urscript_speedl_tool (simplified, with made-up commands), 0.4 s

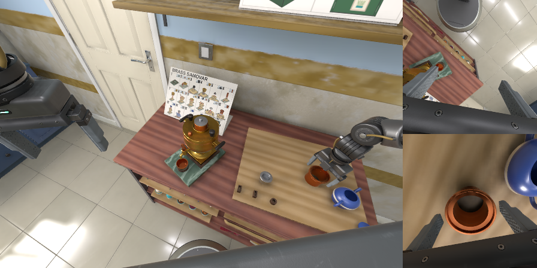R 529 660 324, 0 100 0, 36 -1 -93, 101. L -242 236 167, 0 100 0, -99 0 -13, 110. Camera 1537, 0 77 64, 100 0 0

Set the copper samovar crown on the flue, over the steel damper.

right: speedl(in_tool([0.000, 0.002, 0.004, 0.00, 0.00, 0.00]), a=5)
right: rq_move(85)
left: speedl(in_tool([0.000, 0.000, 0.000, 0.00, 0.00, 0.00]), a=5)
left: rq_move(0)
